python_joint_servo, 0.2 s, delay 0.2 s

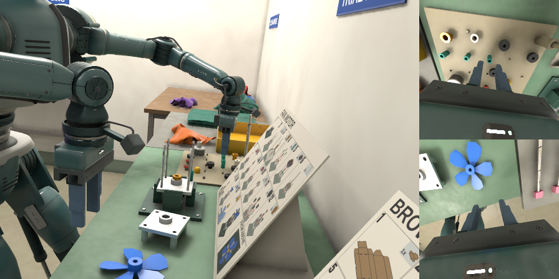R joints 91 74 -100 124 -95 82 -129, 361 -300 125, 1 1 -100, 1 -100 -1, 43. L joints 86 51 -101 79 -90 76 -152, 525 334 72, -1 0 -100, -1 -100 0, 27. Torso joints 379. Base. Camera 613 -819 421, -12 96 -27, 98 15 11
right.servo_j([1.594, 1.283, -1.744, 2.171, -1.652, 1.432, -2.257])
right.gripper.move(0.043)
left.servo_j([1.494, 0.883, -1.756, 1.375, -1.567, 1.325, -2.652])
left.gripper.move(0.027)
torso.move(0.379)
base.move(0.000, 0.000, 0.000)

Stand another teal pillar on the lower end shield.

left.servo_j([1.483, 0.878, -1.758, 1.368, -1.571, 1.313, -2.651])
